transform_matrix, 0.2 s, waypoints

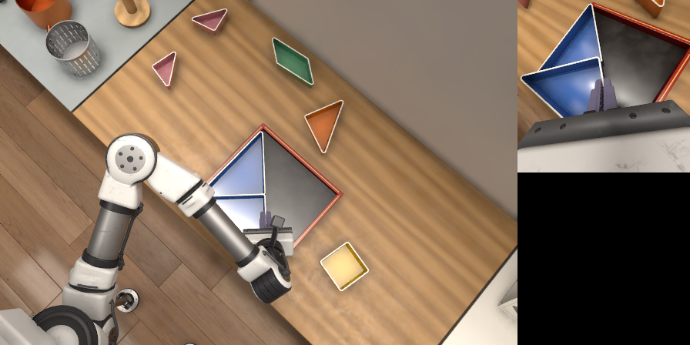R 662 -114 76, 51 46 -73, 66 -75 -2, 3. Base. Camera 544 -194 1149, 18 15 -97, 63 -77 0
matrix: 0.555 0.661 0.505 0.662 0.474 -0.750 0.461 -0.114 0.683 -0.016 -0.730 0.076; gripper: 0.003
base: 0.000 0.000 0.000

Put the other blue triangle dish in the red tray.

matrix: 0.556 0.661 0.504 0.662 0.471 -0.750 0.464 -0.115 0.684 -0.020 -0.729 0.071; gripper: 0.000
